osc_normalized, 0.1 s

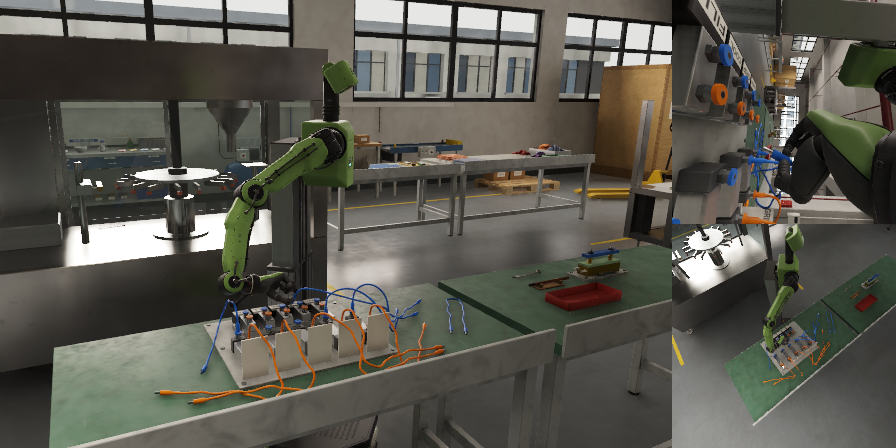R 68 -472 987, 88 7 -46, 6 96 26, 0, tips 18 35 106, 19 56 108, 7 45 61, -10 44 54. Base. Camera 575 -1992 1629, -24 94 -24, 97 25 1

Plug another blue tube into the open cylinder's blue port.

[0.021, -0.023, -0.017, -0.091, -0.064, -0.006, 1.00, 0.000, 0.000, 0.000, 0.000, 0.000, 0.000, 0.000, 0.000, 0.000, 0.000, 0.000, 0.000, 0.000, 0.000, 0.000]
